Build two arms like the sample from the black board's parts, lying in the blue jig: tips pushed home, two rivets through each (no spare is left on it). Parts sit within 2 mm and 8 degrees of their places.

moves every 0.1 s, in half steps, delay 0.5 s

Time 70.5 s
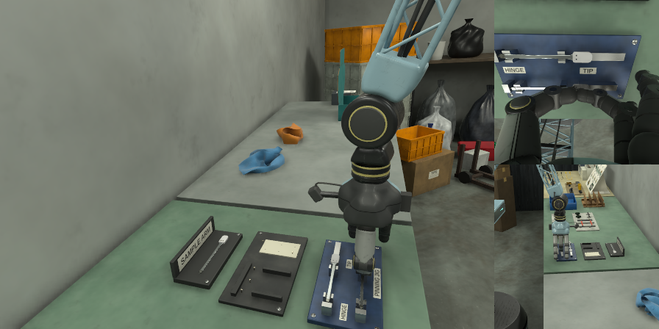C521 R548599376501600500538500593000t500489658i530609669m500509660r470608669e590425349

R502498504i500503497r500503497
R502498504i500503497r500503497
R502500504
R502500504i500501499r500503497
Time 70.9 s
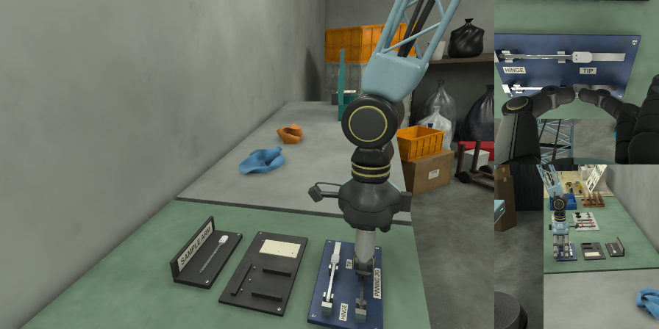C521 R548599376501600500538500593005t500485658i530621660m500513660r470620661e590425349

R502498502
R500494500
R502490498
R503486494r500506495
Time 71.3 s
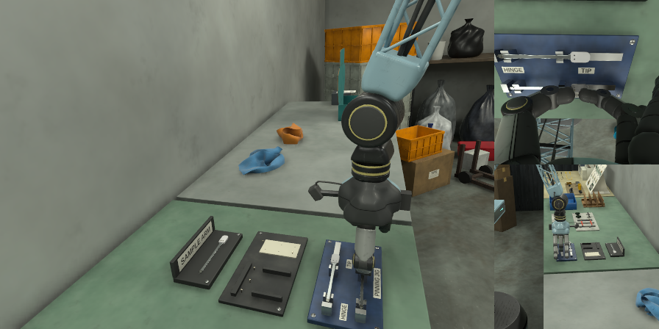C521 R549599377501600500538500593005t500485657i530624657m500513660r470618663e591425349

R505488493
R503490494
R502494496r500505496
Rr500505496
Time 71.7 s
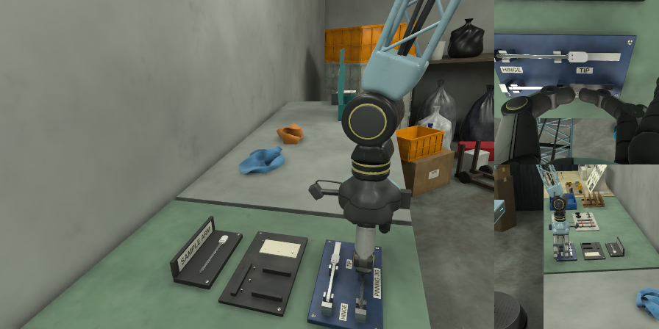C521 R549598378501600500538500593005t500485657i530625657m500513660r470616665e591425349

Rr500505496
Rr500504496
hold
R498496502r500503497
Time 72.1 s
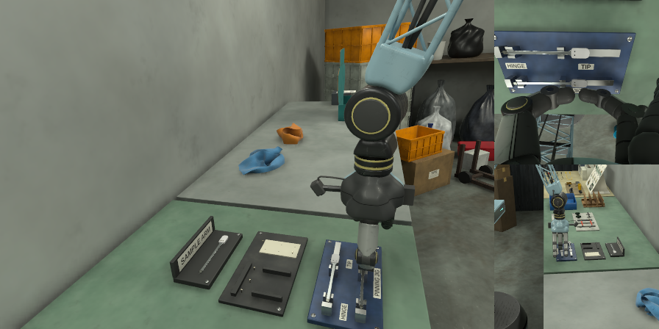C521 R550596377501600500538500593005t500485657i530625657m500513660r470618663e593423347

R491488505
R476486515502498500500r500503497
R455490525r500504496
R433498537500498500500
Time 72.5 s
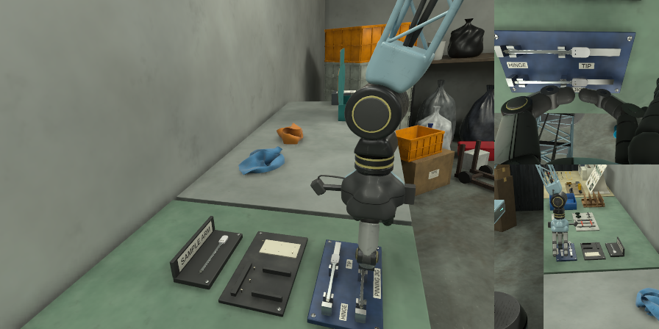C521 R550596376501600500538500593005t500485657i530625657m500513660r470622659e593423347

R418500545500498500500r500503497
R414500549500496500500e468536531
R412500548
R420504547500498502500r500503497
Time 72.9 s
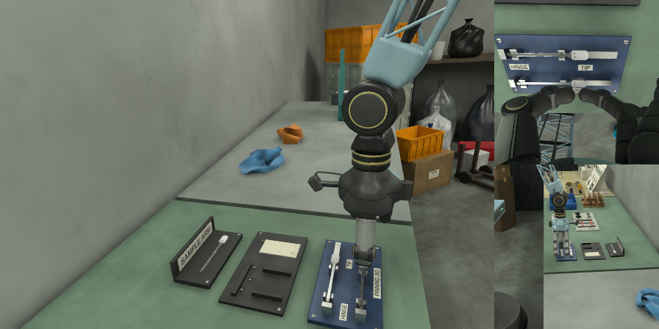C521 R546593378501600501537499593005t500485657i530625657m500513660r470621660e592423347

R431510538500498502500
R453516525r500503497
R476524513r500503497
R494522503r500503497
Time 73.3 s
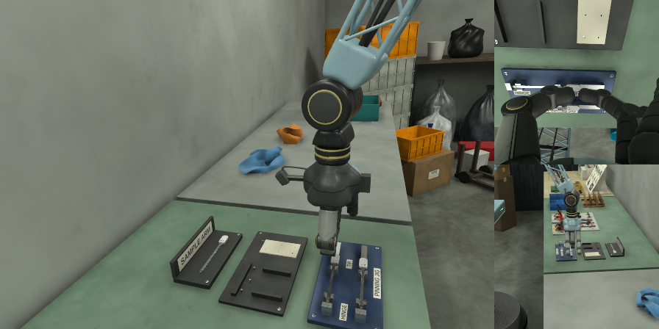C521 R530593387501600500535499594005t500485657i530625657m500513660r470620661e585430352

R500512500r500506494
Rr500507494
hold
Rr500504497
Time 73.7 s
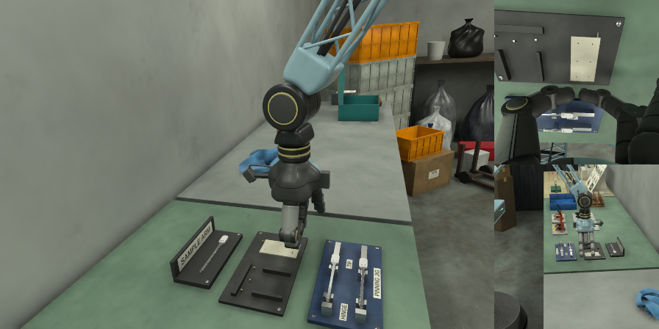C521 R518596394501600500534500594005t500485657i530625657m500513660r470619662e579437356

R500506500r500503497
R498516500
R498522500
R498522500
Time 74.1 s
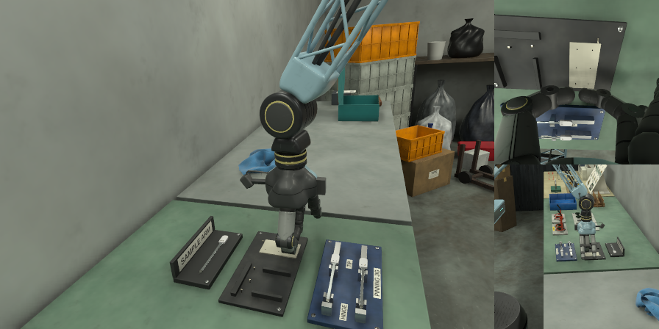C521 R517598394501600500534500594005t500485657i530625657m500513660r470621661e579438356

R498516502
R500512502
R500508500
hold
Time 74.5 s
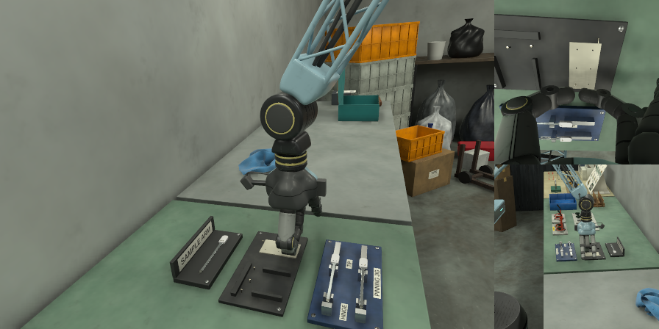C521 R517600394501600500534500594005t500485657i530625657m500513660r470624657e577440357

hold
hold
Rt500501500m500498500
Rt500504500m500495500
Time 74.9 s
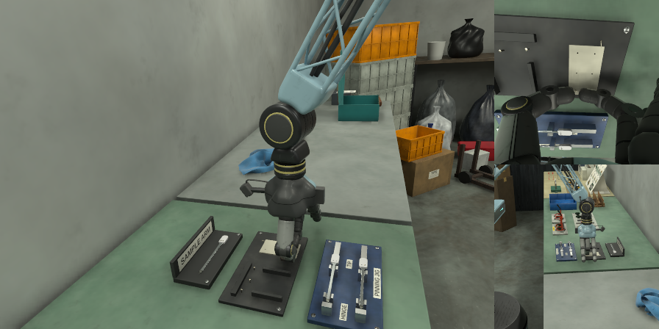C521 R517604394501600500534500594005t500485657i530625657m500513660r470625657e576442358

hold
Rt500504500m500495500
Rt500499500m500499500
R500498500t500501499i500498502m500496498r500498502
R500496502t500502499i500494505m500495497r500493506
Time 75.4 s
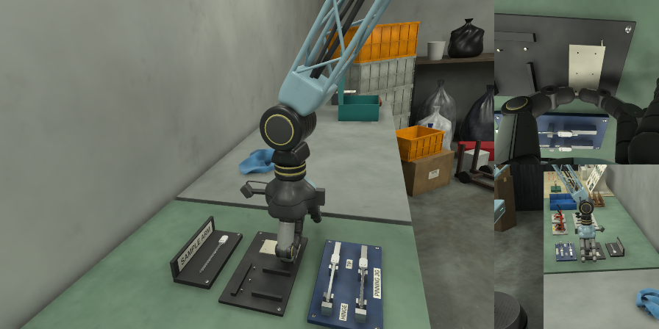C521 R517604394501600500534500594005t500485657i530625657m500513660r470625657e576442358

Rt500503499i500493506m500495497r500493506
Rt500504498i500492506m500494497r500492506
R500498498i500492506m500494496r500492506
R500494498t500504498i500492506m500493496r500492506
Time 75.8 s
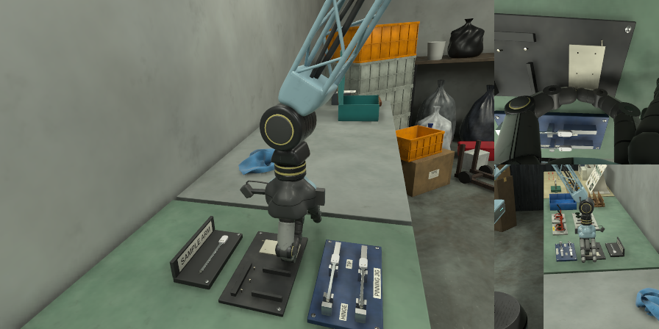C521 R517604394501600500534500594000t500488658i530625657m500509660r470625657e576441358

R500490500t500505498i500492505m500492496r500492505
R502488500t500505497i500492505m500492495r500492505
R502486500i500492505m500491495r500492505
R500486500t500506497i500492505m500490494r500492505
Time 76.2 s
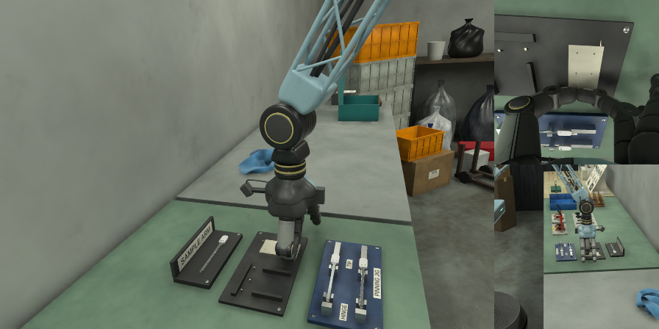C521 R517603395501600500534500594000t500488657i530617663m500508660r470617663e576441358

Ri500492504r500492504
Ri500494503
Ri500495502r500496502
R500498500i500496502r500496502
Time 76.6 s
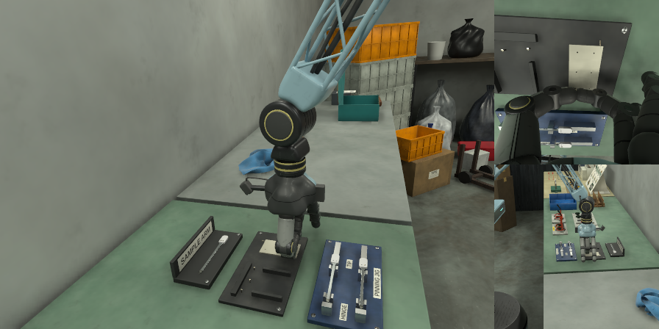C521 R517602395501600500534500594000t500489657i530608669m500507660r470608669e577440357

hold
hold
R500488500t500507496m500487493r500499500
R504474498t500508496m500487492
